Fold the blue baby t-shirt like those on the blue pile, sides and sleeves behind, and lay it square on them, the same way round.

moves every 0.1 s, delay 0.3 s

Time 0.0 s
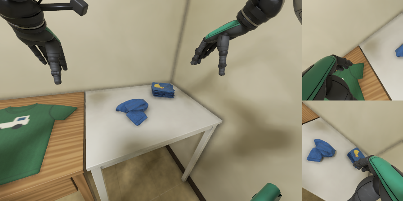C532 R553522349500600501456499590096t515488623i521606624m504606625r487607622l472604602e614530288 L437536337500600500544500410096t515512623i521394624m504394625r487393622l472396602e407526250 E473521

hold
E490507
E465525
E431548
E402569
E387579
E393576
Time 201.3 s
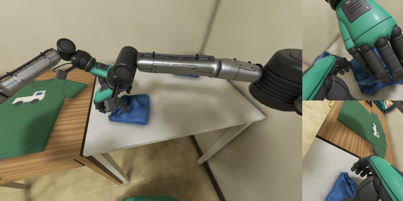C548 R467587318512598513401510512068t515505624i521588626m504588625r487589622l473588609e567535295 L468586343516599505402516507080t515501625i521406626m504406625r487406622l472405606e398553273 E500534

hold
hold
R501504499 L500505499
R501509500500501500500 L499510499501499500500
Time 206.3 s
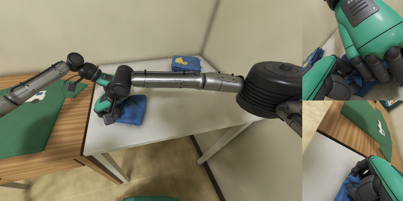C548 R465598318512598514401510513014t515537622i521565624m504567624r487564622l473566610e565541296 L468597343515599506401515507003t517457620i521440624m504438624r487439622l472437609e398558272 E500534

R504503501t502511496i500491498m500495499r500498500l500498500 L502503500m500504499r500502500
R504502501t502511496i500491498m500496499r500498500 L503503500i500509498r500502500l500502500
R503502500i500491498l500498500 L503503500t501490496
R503503500t502510496i500490497m500497499r500498499 L503503500i500509497m500504499r500502500l501502500
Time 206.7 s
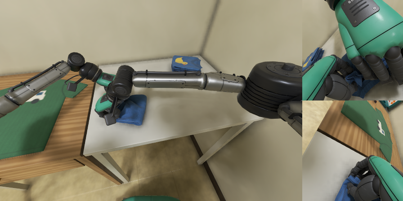C548 R466598318512598514401510513007t515541621i521563624m504562624r487562622l472564610e566541295 L468597343515599506401515507002t517457620i521440624m504439624r487441622l472439609e398558272 E500534

R503503500t502511496m500496499r500498499l500498500 L503503500t500489496i499509497
R504503500r500498500 L504503499m500504499
R504502500i499490497 L504503499t500488496i499510497r500501500l500501500
R504503500t502511496i499489497r500498500l500499500 Lm501504499
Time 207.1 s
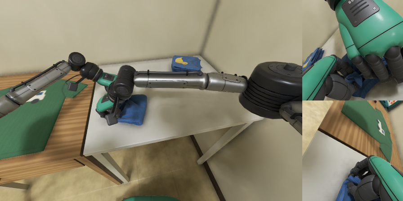C548 R466598318512598514401510513005t515541621i521562624m504561624r487560621l472562610e567541295 L469597343515599506401515507002t517457621i521441624m504440624r487443622l473441609e399558272 E500534

Rm500496499 L502503500t501488495
R503503501t502512496l500499500 Lt501487495m500505499r500501500l500501500
R504503501r500498500 Li500511496m500505498
R504503500i499488497m500496499l500499500 Lr500501500l500501500
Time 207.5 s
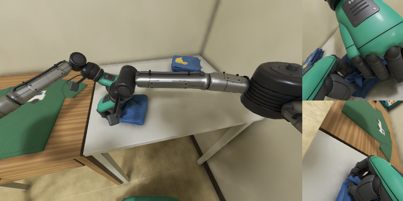C548 R467598318512598514401510513005t515541621i521562625m504561624r487559622l472560609e568541295 L470597343515599506401514507001t517457621i521441625m504440624r487444622l473442609e399558273 E500534

R503503500t502513495m500495499l500499500 Li500512496m500505498r500501500l500501500
Rl500499500 Li499512496
Ri500487496m501495498r501498500l500498500
Rt503514494m501495498 Lt500486494m501505498
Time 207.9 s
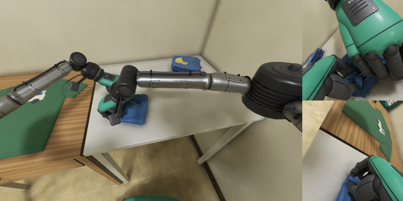C548 R468598318512598514401510513004t515541622i520562625m504560625r487558622l472559609e568541295 L470597343515599506401515507001t517457622i522441625m504441625r487445622l473443609e399558273 E500534

R502503501 L501503500r500501500
Rr500498499
Rt502515494
hold
Rm500494498 Lm500506498l500501500
hold
R501503500i499487496
Rl500499500 L500503500t500488495i500511496m500505498r500499500l500499500
L498502500500501501500t499496499i500506498m500502499r500496500l500496500
Rt502516494r500498500 L497502500t498508502i500498500m500496500r500491500l499491500
L497502500t498514502i500494500m500494500r500491500l499490500
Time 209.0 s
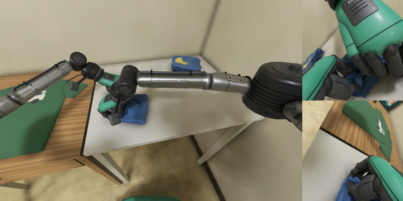C548 R468597318512598514401510513004t515541622i521561626m504559625r488556622l472557609e568541295 L470597343515599506401514507001t517457622i521441625m504441625r487446622l472444609e399558273 E500534

Ri500486496 L496501500t498513502i500495500r500493500l500493500
Ri500486495 L496501500t499512501i500492500m500492500r500493500l501493500
Rm500494497l500499500 L496501501t500505501m500494501r500496500l501496500
Rt502517493i499486495 L496500501t500506500i500491500m500491500r500494500l500494500
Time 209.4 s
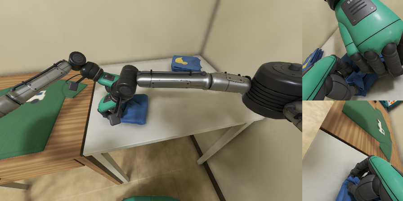C548 R468597318512598514401510513004t515541622i521561626m504559625r487555622l472556609e568541295 L469597343514599506401514508017t515469624i521437625m504437625r487437622l472434609e399557272 E500534

L497500500m500493501
Rm501494498 L497500500t500506500i500491500m501491500r500494500l500494500
L497501501m500497500r500495500
L496500501t501505500i499493500m500496500r500494500l500495500
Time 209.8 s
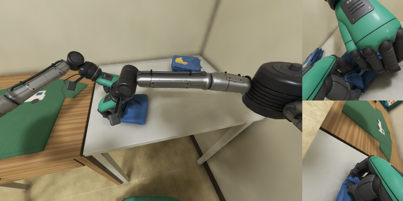C548 R468597318512598514401510513004t515541622i521561626m504559625r487555622l472556609e568541295 L467597343514599506401514508034t514476624i521428625m504427625r487430622l472428609e398557272 E500534

L497500500t501505500i499493500r500495500l500495500
Rr500498500 L497500500t500505500i500493500m500497500r500495500l500495500
L497500501500500498500t500504500m500498500
L497500501499500495500i500498500m500498500
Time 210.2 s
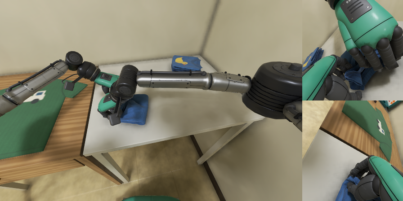C548 R468597318512598514401510513004t515541622i521561626m504559625r487555622l472555609e568541295 L466597343514599506401514508046t515482624i520420625m504422625r487423622l472421610e398557272 E500534

Rr500499499 L498499500498500491500i500500501m500499500
L498499500498500490500i500503501m500501500
L498499500499500490500i500505500
L499499500499500490500
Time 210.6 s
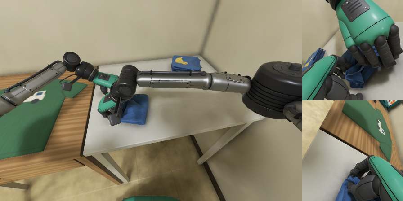C548 R468597318512598514401510513004t515541622i521561626m504559625r487554622l472555609e568541295 L465596343523597505403523507053t515486624i521416625m504419625r487420622l472419610e397558271 E500534

L500500500499500491500
L500501500499500495500
hold
hold
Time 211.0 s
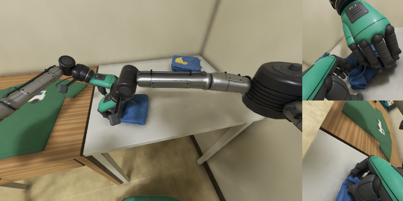C548 R468597318512598514401510513004t515541622i521561626m504559625r487554622l472555609e568541295 L465595343534594504406534507050t515486624i521420625m504420625r487420622l472419610e397561269 E500534

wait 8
Lt501500501
hold
hold
hold
Lt501500500
hold
L501503500
hold
Lt501499499i500501500m500501500r500501500
L502504500t500497499r500502500l500502500
L503504500t501489499i500505500m500503500r500504500l500504500
L503503500t501483498i500509499m500505499r500505500l500505500
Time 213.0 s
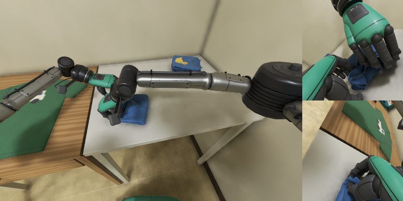C548 R468597318512598514401510513004t515541622i521561626m504559625r487554622l472555609e568541295 L465595343535594503407535507050t515485625i521420625m504421625r487420622l472419610e397561269 E500534

L503503500t501480496i500511499m500506499r500505500l500505500
L503501500i500509499m500507499r500506500l500506500
L503501500t499509502i500498501m500500501r500502500l500500499
L503502500t499511503i500497501r500503500l500502500
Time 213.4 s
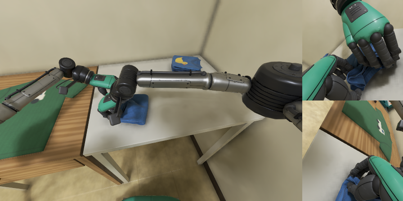C548 R468597318512598514401510513004t515541622i521561626m504559625r487554622l472555609e568541295 L466596343535594503407535507027t516469622i521429624m504425625r487425622l472424610e398562269 E500534

L503504500t500502502i500501500m500500501r500504500l500504500
L503505500t501489498i500508499m500504499
L503505500t502481494i500511497m500506498
L503503500t501484495i500510498m500506498r500503500l500503500
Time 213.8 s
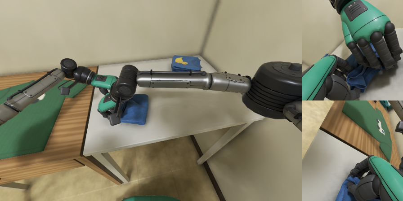C548 R468597318512598514401510513004t515541622i521561626m504559625r487554622l472555609e568541295 L467597343535593503407535507028t515471623i521430625m504426625r487430622l472427609e398562269 E500534

L503501500i500507498m500505499r500503500l500503500
L502502500i500506499m500504500r500503500l500503500
L502503500t501494498i500507498m500504499r500503500l500503500
L502503500r500503500l500503500
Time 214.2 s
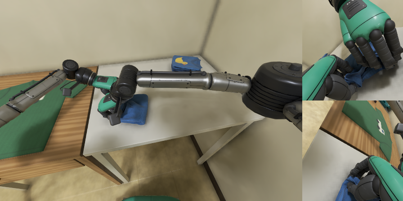C548 R468597318512598514401510513004t515541622i521561626m504559625r487554622l472555609e568541295 L468598343535593503407535507005t516456619i521438624m504433624r487434622l472432609e398563269 E500534

L502503500t501493497i500507498m500504499
L502503500t501492497i499507498r500502500l501502500
L503503500
Li499508498
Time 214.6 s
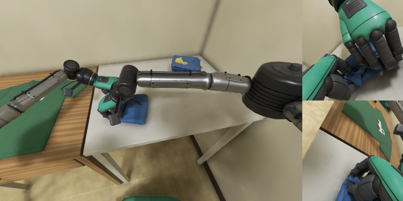C548 R468597318512598514401510513004t515541622i521561626m504559625r487554622l472555609e568541295 L469598343536593503407535507003t516455620i521439624m504435623r487438622l472436609e399563269 E500534

L503504500m500503500r500501500l500501500
Lt501492497
L502503499t501491497i500508498m501503500r500501500l500501500
Li500509498r500501500l500501500
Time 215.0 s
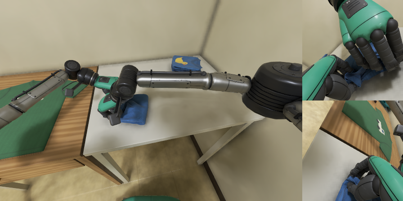C548 R468597318512598514401510513004t515541622i521561626m504559625r487554622l472555609e568541295 L470598343536593503407535507003t516455620i520439624m504436624r487439622l473437609e399563270 E500534

L501504500t501490496m500504499r500501500l500501500
Lr500501500l500501500
Li500510497m500504499r500501500l500501500
L501503500t501489496r500501500l500501500
Lr500501500l500501500
Lm500504499r500501500l500501500
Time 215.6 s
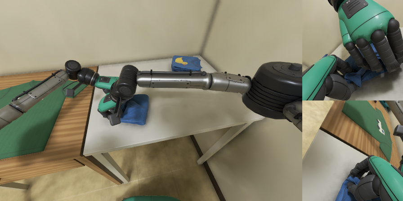C548 R468597318512598514401510513004t515541622i521561626m504559625r487554622l472555609e568541295 L470598343536593503407536507002t516456621i521440625m504438624r487441622l473439609e399563270 E500534

Lt501488495i499510497r500501500l500501500
Lm500505499r500501500l500501500
L500504500
Li499511497r500501500l500501500
Li499511496
Lr500501500l500501500
Lt501487494i500512496
Lm501505498
R501502501 L500503500
R501500501 L500501500
R501498500 L500498500i499511496
R501495500 L500496500
R501493500m500494497 L500493500
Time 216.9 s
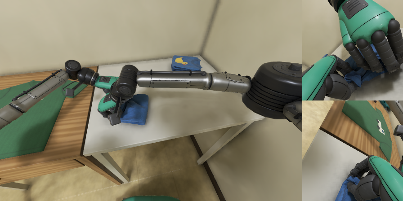C548 R468597318512598514401510513004t515541622i521561626m504559625r487554622l472555609e568541295 L470598343536593503407536507001t516456621i522440625m504439624r488443622l472442609e399563270 E500534

R501491500t501510496i500489496m500495498 L501490500500500502500
R501489500501500500500t501505499i500492498m500497499 L502488500500500503500
R502487500501500501500 L502487500501500504500
R502487500 L502487499501500504500
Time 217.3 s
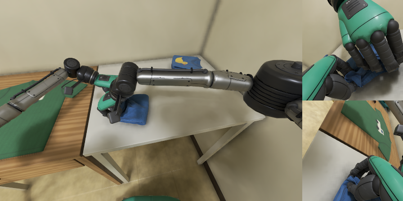C548 R468595318512598514401510513003t515541622i521561626m504559625r487554622l472555609e569540295 L470595342535594503406534507001t516455621i521440625m505439624r488443622l472442609e399562270 E500534

R502487499i499493498m500497499r500499500l500499500 L502486499501500504500
R501488499501500500500t501508498r500498500 L502487499500500504500
R501488500m500497499 L502487500500500504500
R502489500t501508497i500493498m500497499 L502489500501500504500
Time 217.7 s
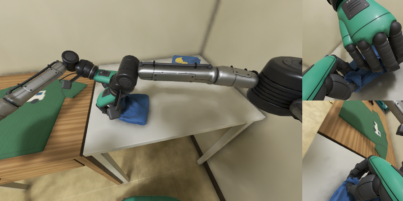C548 R469589318511598515401509513004t515539624i521559626m504558625r487554622l472555609e570538295 L471590342529596504405529507001t516455621i521440625m505440624r488443622l472442609e398559271 E500534

R501492500500499500500i500492498l500499500 L502492500
Rt501508497
Rm500497499
R500501500t501509497
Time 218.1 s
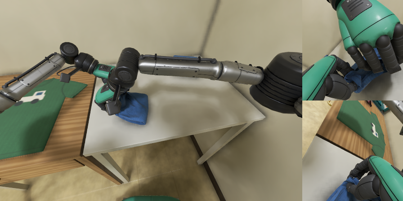C548 R470585318511598516401509513004t515539624i521559626m504557625r487552622l472554609e571536295 L471585342524597505403524507001t516455621i521440625m505440624r488443622l472442609e398557272 E500534

hold
hold
hold
hold
hold
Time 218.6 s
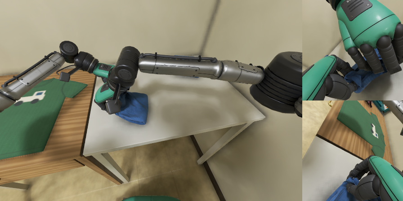C548 R470585318511598516401509512004t515539624i522558626m504557625r487552622l472554609e571536295 L471585342525597505403524507001t516455621i521440625m505440624r488443622l472442609e399557272 E500534

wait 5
R503494499 L502495500
R505489499 L505489500
R506486500e506491499 L507486499
R506486500 L507486499
R506486500 L506486500
R506486499 L506486500
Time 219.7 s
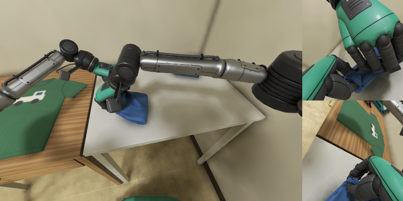C548 R471582318511598516401509512004t515539624i522558626m504557625r487552622l472554609e572534294 L473583342525597505403524507001t516455621i521440625m505440624r488443622l472442609e399556273 E500534

R506487500 L506486500e501492504
R507487500 L506486499
R507486500 L506486500
R506486500 L507487500
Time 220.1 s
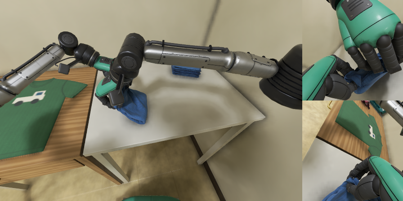C548 R473577318511598516401509512004t515539624i522558626m504557625r487552622l472554609e575532294 L475577342524597505403524507001t516455621i521440625m505440624r488443622l472442609e400554275 E500534

R505487501501500501500 L506487501500499500500
R505487502501499502500 L505487503501498501500
R506486503502499502500 L505486503
R506486504502499502500 L506486503501499501500
